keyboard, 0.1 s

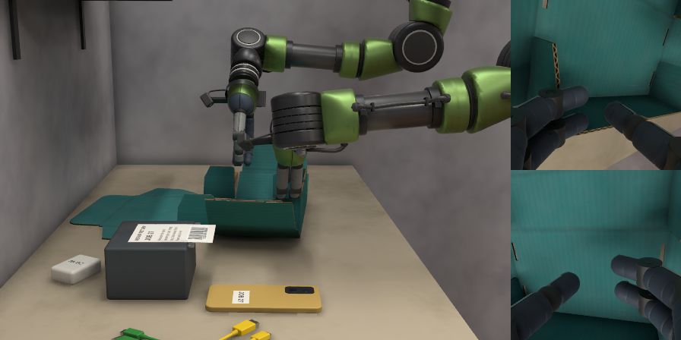R -28 257 1199, -3 97 -22, 9 22 97, 25, tips 0 -21 145, 12 20 147, -12 22 147. L 55 272 1048, -2 81 58, -3 -58 81, 12, tips 0 15 145, 12 -15 147, -12 -13 147. Base. Camera 363, 0 23 97, 100 0 0

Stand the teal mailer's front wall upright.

R> a10 f4 w14 i2 l1 x1 L> z7
